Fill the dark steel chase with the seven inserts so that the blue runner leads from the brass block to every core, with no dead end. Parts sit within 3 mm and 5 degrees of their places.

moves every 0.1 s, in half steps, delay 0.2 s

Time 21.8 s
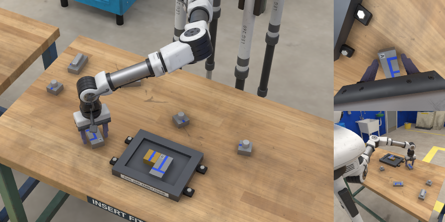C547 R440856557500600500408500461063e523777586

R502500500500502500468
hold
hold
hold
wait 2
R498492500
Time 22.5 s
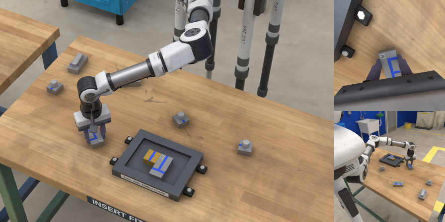C547 R440856557500600500407500462044e523777586

R498478500
R500452500
R502422500500502502500
R508410495500512502500
R513426489500526502500
R522454482502544500500
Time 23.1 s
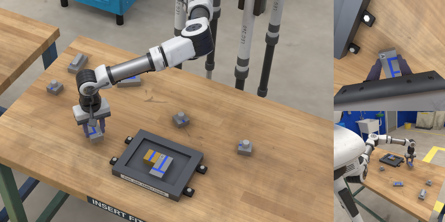C547 R440847557500600500407500463043e524773586

R530478475502560500500
R535492470502570500500
R537496470500574502500
R539496470500576500500
R539494470500578500500
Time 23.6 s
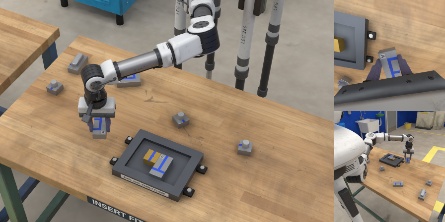C547 R447839551500600500400500509043e529771587

R539496468502578500500
R539496468502578500500
R539496470502578500500
R537494470502578502500
R539494470502576500500
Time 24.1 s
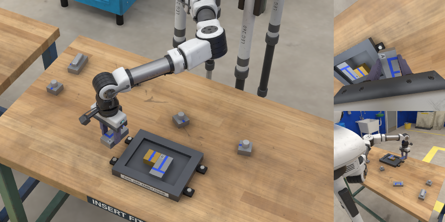C547 R456839543500600500428500569043e535775586

R539494468500576500500
R539496470500578500500
R539496470500578500500
R537494470502576500500
R537494470500574500500
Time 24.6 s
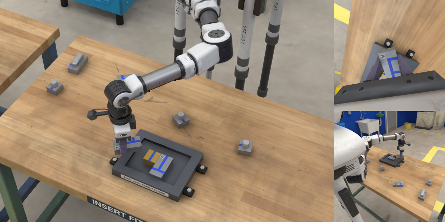C547 R466839535499600500487500599043e540779586

R534498474500566500500
R526504481500552500500
R515510488500534498500
R507516493500518498500
R502516498
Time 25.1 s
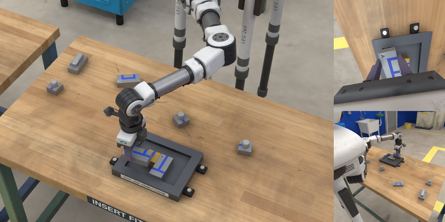C547 R473840528499600500538500592043e543782586

R502508500500502500500
R500500502
hold
hold
hold
